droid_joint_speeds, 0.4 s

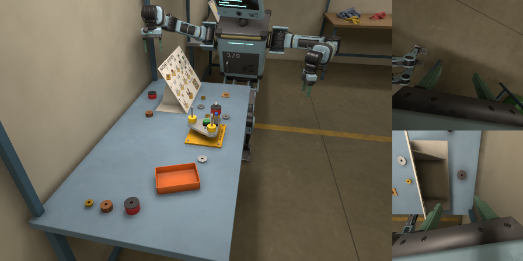R joints 149 44 -99 51 99 -112 -11, 582 -459 297, -1 0 -100, 30 -95 0, 74. L joints 135 75 -104 105 -86 90 -48, 465 442 79, 0 0 -100, 98 22 0, 74. Torso joints 372. Base. Camera 2021 228 774, -80 -24 -56, -28 96 -1

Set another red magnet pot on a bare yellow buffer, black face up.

[-0.39, 0.16, 0.01, 0.16, -0.07, 0.40, -0.01, 0.32, 0.00, 0.00, 0.00, 0.00, 0.00, 0.00, 0.00, 0.33, -0.002, 0.000, 0.000, 0.000]
